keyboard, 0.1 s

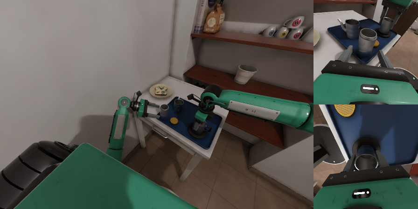R 234 490 350, 0 100 0, 63 0 78, 61. L 4 496 454, 94 33 1, 1 0 -100, 80. Base. Camera 557, 0 69 72, 100 0 0

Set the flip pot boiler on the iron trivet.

R> d1 x10 L> d11 f4
